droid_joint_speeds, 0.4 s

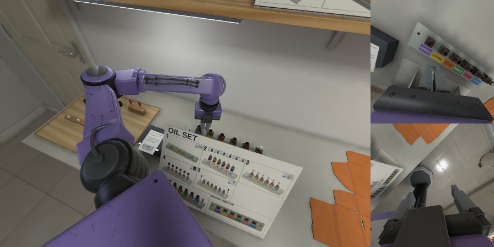R joints 163 76 57 130 1 -140 109, 310 -279 1242, 0 0 -100, 0 -100 0, 94. L joints 103 83 74 121 -57 -105 -59, 413 346 1016, -1 0 -100, 76 -64 -1, 10. Torso joints 825. Base. Head 53 50. Camera 96 62 1537, 39 51 -77, 80 -60 0

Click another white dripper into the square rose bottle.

[0.00, 0.00, 0.00, 0.00, 0.00, 0.00, 0.00, 0.00, -0.08, -1.03, 0.01, -0.74, 0.08, 0.22, 0.16, 1.00, 0.000, 0.000, 0.000, 0.000, 0.00, 0.00]
